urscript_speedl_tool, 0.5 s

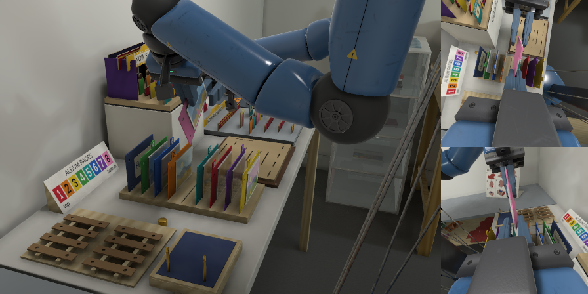R -30 295 901, -31 15 -94, -95 -2 31, 18. L -59 264 809, 16 81 57, 95 3 -31, 4. Base. Camera 509, 0 42 91, 100 0 0

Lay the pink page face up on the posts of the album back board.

speedl(in_tool([-0.001, 0.000, 0.011, 0.00, 0.01, 0.00]), a=5) # right
rq_move(207) # right
speedl(in_tool([0.000, 0.000, 0.000, 0.00, 0.00, 0.00]), a=5) # left
rq_move(255) # left
set_base([0.000, 0.000, 0.000])
